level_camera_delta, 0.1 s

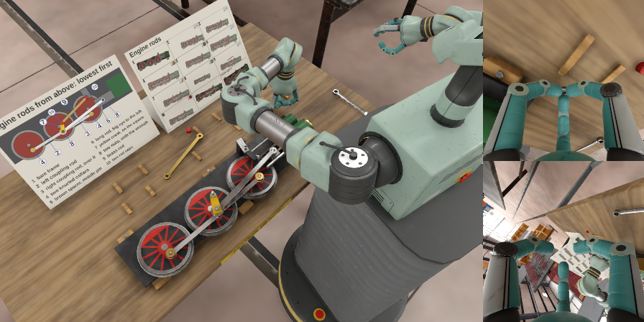R 457 860 1048, -69 57 44, -44 16 -89, 34, tips 0 -25 133, 22 13 133, -21 12 133. L 136 1047 914, 0 100 0, -34 0 94, 7, tips 0 13 132, 10 -5 133, -10 -6 132. Base. Camera 1071, 0 84 54, 100 0 0

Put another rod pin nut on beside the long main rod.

R500500500500500500501t500501500i500500500m500500500 L499447490503492498493t500495497i494503495m507503495 B500500500
